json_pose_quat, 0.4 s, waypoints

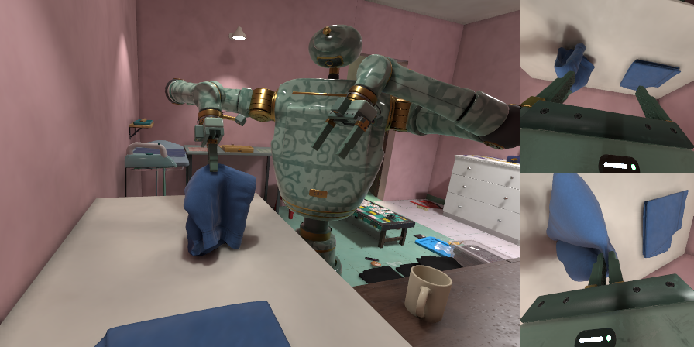R 401 -269 1072, 35 26 -90, 74 52 43, 7. L 383 21 1152, 27 -42 -86, 85 53 1, 110. Base. Camera 1042 37 1227, -94 -26 -22, -28 96 7
{"right": {"position": [0.401, -0.269, 1.072], "rotation": [0.099, 0.449, 0.866, 0.199], "gripper": 0.007}, "left": {"position": [0.383, 0.021, 1.152], "rotation": [0.230, 0.466, 0.845, -0.123], "gripper": 0.110}, "base": [0.000, 0.000, 0.000]}

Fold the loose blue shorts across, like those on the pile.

{"right": {"position": [0.421, -0.253, 1.058], "rotation": [0.098, 0.449, 0.867, 0.194], "gripper": 0.006}, "base": [0.000, 0.000, -0.001]}
